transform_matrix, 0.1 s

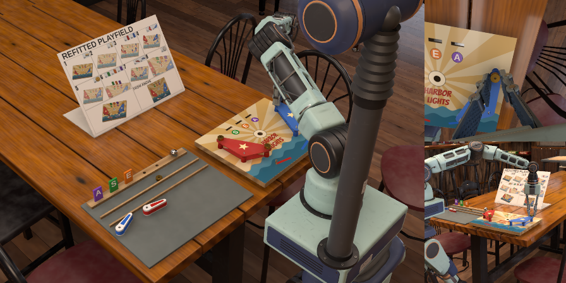R 521 -427 86, 0 0 -100, 42 -91 0, 20. Base. Camera -446 907 1154, 55 -57 -61, -72 -69 0
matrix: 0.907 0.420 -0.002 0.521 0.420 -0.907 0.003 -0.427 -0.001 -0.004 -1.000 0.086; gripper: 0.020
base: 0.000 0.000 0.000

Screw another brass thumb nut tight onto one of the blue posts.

matrix: 1.000 -0.029 0.000 0.522 -0.029 -1.000 0.004 -0.428 -0.001 -0.004 -1.000 0.086; gripper: 0.013
